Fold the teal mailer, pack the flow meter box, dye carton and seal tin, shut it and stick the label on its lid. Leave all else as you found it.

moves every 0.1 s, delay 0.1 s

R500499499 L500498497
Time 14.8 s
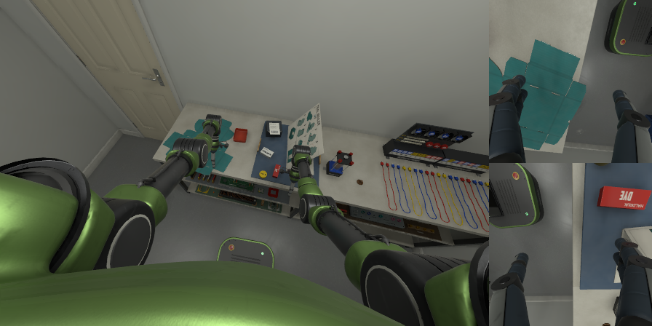C559 R568727351500600500516500599126t500425646i512574647m488574647e562640288 L456713390500600500484500401126t500575645i512426647m488426647e453617331 E510560

E490496
E466487
E437477
E420471
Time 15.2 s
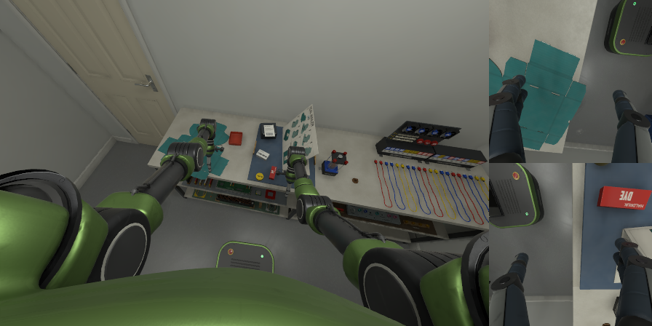C558 R560727355500600500509500600126t500425646i512574647m488574647e559640292 L445714386500600500491500400126t500575645i512426647m488426647e447617327 E505558

E426473
E451482
hold
hold
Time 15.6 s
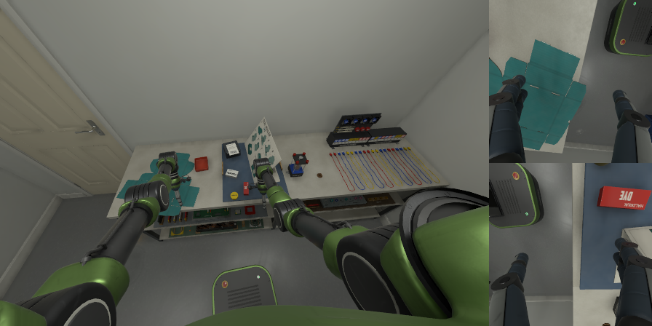C552 R524729365500600500480500598126t500425646i512574647m488574647e540642304 L405715363500600500520500402126t500575645i512426647m488426647e423618306 E489552

hold
hold
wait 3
B500504500
B501511499
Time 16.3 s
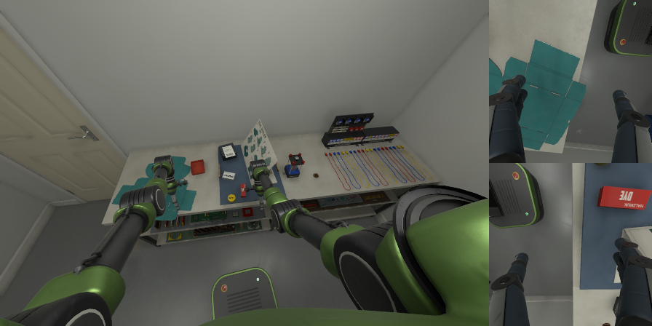C551 R521729366500600500478500598126t500425646i512574647m488574647e539642305 L403715361500600500522500402126t500575645i512426647m488426647e422618305 E488552

B501519498
B502526498
B502533498
B502539497
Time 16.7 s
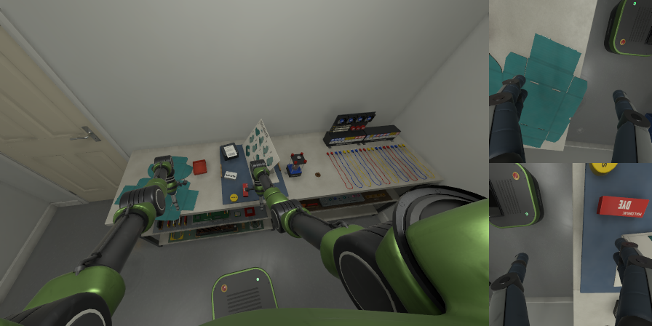C551 R520729366500600500478500598126t500425646i512574647m488574647e537642304 L402715360500600500522500402126t500575645i512426647m488426647e420618304 E488552

B502545496
B503550496
B504555495
B504558495
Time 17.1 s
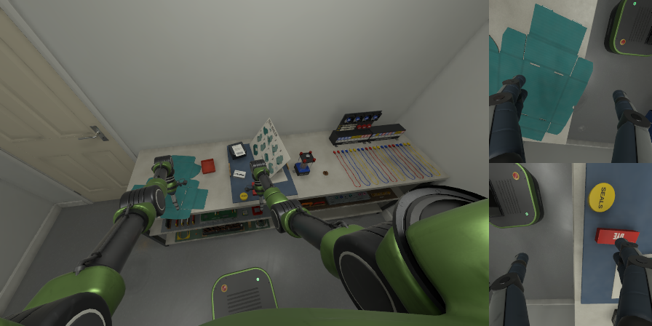C551 R521729366500600500478500598126t500425646i512574647m488574647e539642305 L402715361500600500522500402126t500575645i512426647m488426647e421618305 E488552

B504562495
B504565495
B504567494
B504567494
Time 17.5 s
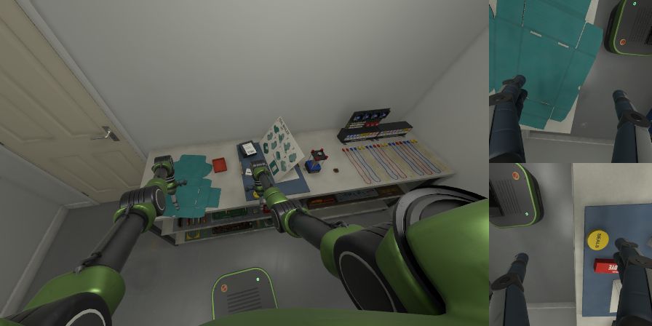C551 R521729366500600500478500598126t500425646i512574647m488574647e539642305 L402715361500600500522500402126t500575645i512426647m488426647e421618305 E488552

B504568495
B504567495
B504566494
B504563494
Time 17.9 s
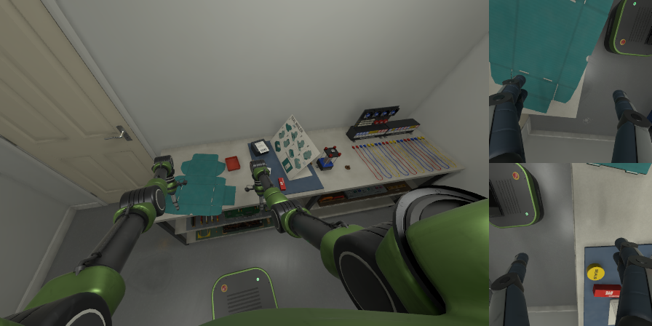C551 R521729366500600500478500598126t500425646i512574647m488574647e539642305 L403715361500600500522500402126t500575645i512426647m488426647e422618305 E488552

B504560495
B504556496
B504552496
B503547496
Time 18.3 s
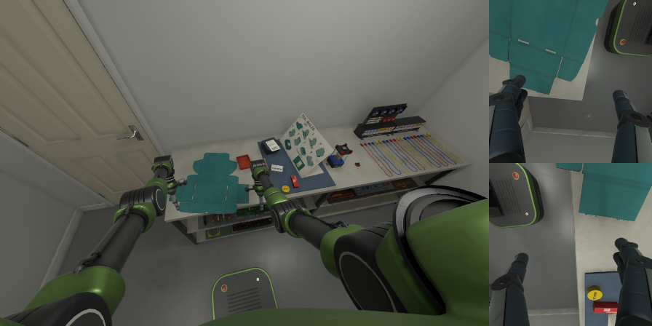C551 R522729366500600500478500598126t500425646i512574647m488574647e540642305 L403716361500600500522500402126t500575645i512426647m488426647e423618305 E488552

B502541496
B502535497
B502529498
B501522498
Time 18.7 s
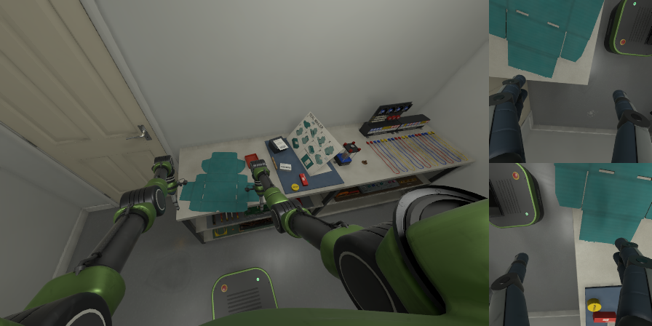C551 R522729366500600500478500598126t500425646i512574647m488574647e540642305 L403716361500600500522500402126t500575645i512426647m488426647e423619305 E488552

B501514499
B500506500
hold
hold
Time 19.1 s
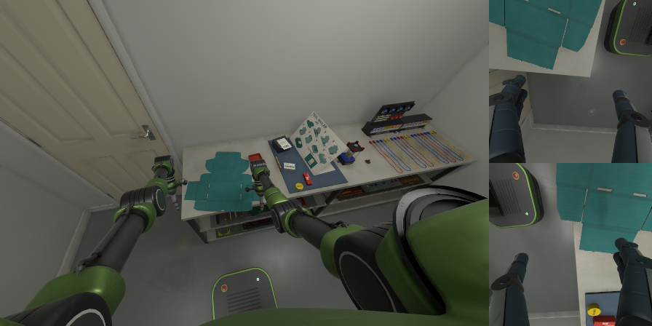C551 R522729366500600500478500598126t500425646i512574647m488574647e541642305 L404716361500600500522500402126t500575645i512426647m488426647e424619305 E488552

hold
hold
hold
R495498504505504499500t500501500i500499500m500499500 L500497503504503497500t500498500i500502500m500502500
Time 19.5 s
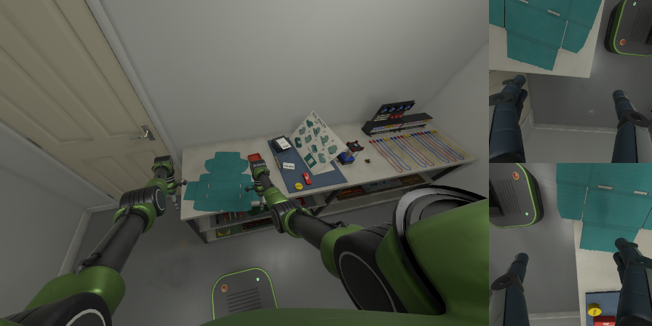C551 R521729366500600500478500598126t500425646i512574647m488574647e538642305 L402715361500600500522500402126t500575645i512426647m488426647e421619305 E488552

R490497511510508498500t500510500i500490500m500490500 L503495512509506494500t500490500i500510500m500510500
R482494521519516497500t500504501i500497501m500497501 L506491525518513489500t500488500i500512500m500512500
R475490529526524497500t500511503i500492502m500492502 L507486536526519485500t500489500i500511500m500511500
R468483532530531500500t500503499i500497499m500497499 L507479541532525483500t500489500i500511500m500511500
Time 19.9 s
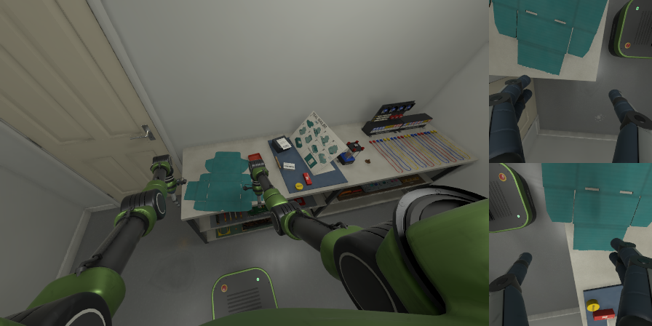C551 R519728370503599511487490599119t500432646i512567647m488567647e539643302 L404714366507599509515508401114t500566646i512435647m488435647e422622302 E488552

R462476531531535503500t500501499i500498499m500498499 L506472542535528484500t500489500i500511500m500511500
R459470524529538508500t500499498i500500498m500500498 L504465538537530488500t500489500i500511500m500511500
R457466517527539513500t500503500i500498500m500498500 L504460532537531492500t500489500i500511500m500511500
R457462509523540519500t500514502i500490502m500490502 L502455523537532496500t500489500i500511500m500511500
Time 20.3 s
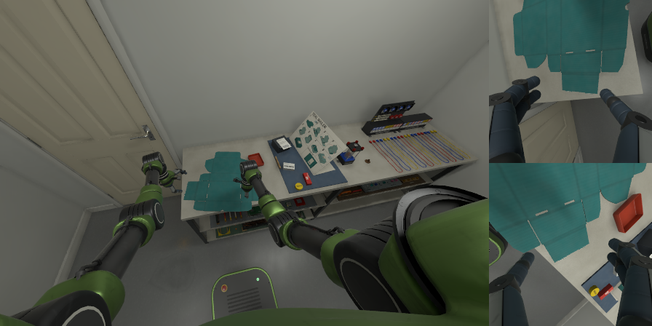C551 R506721382513590543527456585113t500434646i512565647m488565647e537647294 L406705382534585541489547413088t500553646i512448647m488448647e420628296 E488552

R456460501519539523500t500502500i500498500m500498500 L502451516537533500500t500500499i500500499m500500499
R456458493515538528500t500506501i500494501m500494501 L501450507536533504500t500493500i500505500m500505500
R455457487511536531500t500493499i500504499m500504499 L502452501534531506500t500497500i500503500m500503500
R456458482507533533500t500495499i500504499m500504499 L501461497527524507500t500495500i500505500m500505500
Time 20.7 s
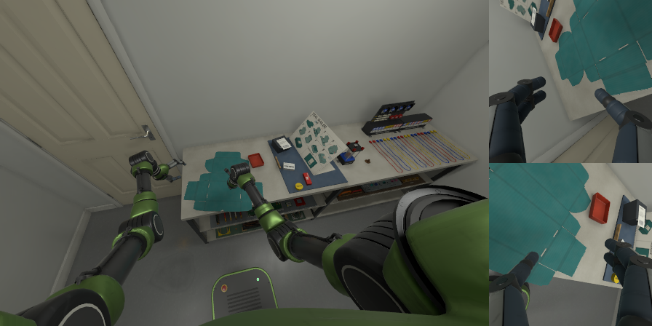C551 R492709385516581556568450553101t500441647i512559648m488559648e537650285 L407691389553564555464576446074t500546646i512455647m488455647e420635287 E488552

R458460480504528533500 L501472496520517506500t500495500i500504500m500504500
R466468482501521528500t500498499 L500484497511509504500t500486498i500511499m500511499
R477477486500514520500 L501493498505504501500t500497500i500503500m500503500
R488487492500507511500 Lt500503500i500499500m500499500
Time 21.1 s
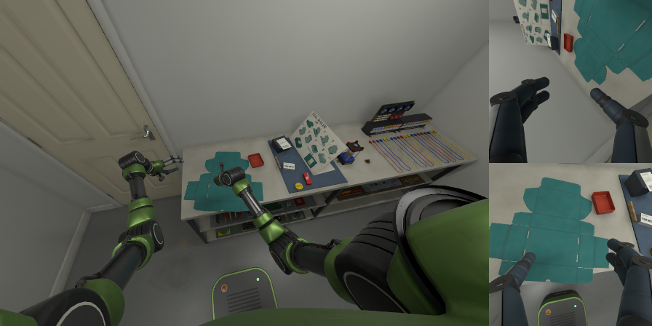C551 R474693378505581558598484514109t500437646i512563647m488563647e538653278 L407677389565551557447584486057t500537645i512462647m488462647e420638283 E488552

hold
Lt500504500
hold
hold
